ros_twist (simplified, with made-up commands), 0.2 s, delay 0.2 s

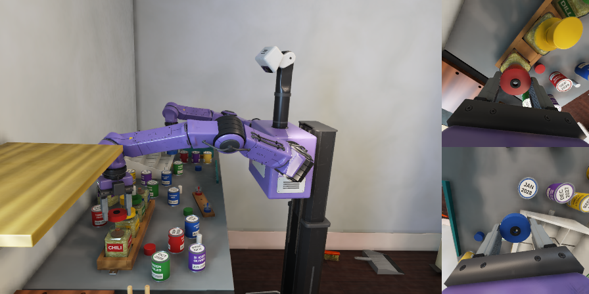R 489 -411 163, -1 0 -100, 96 27 -1, 58. L 651 297 164, 0 0 -100, -91 -41 0, 59. Base. Camera 476 1222 627, -15 -95 -26, -99 14 4

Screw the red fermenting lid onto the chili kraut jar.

right_twist: {linear: {x: 0.000, y: 0.000, z: 0.000}, angular: {x: 0.00, y: 0.00, z: 0.00}}
right_gripper: {position: 0.048}
left_twist: {linear: {x: 0.000, y: 0.000, z: 0.000}, angular: {x: 0.00, y: 0.00, z: 0.00}}
left_gripper: {position: 0.048}
cmd_vel: {linear: {x: 0.000, y: 0.000}, angular: {z: 0.00}}
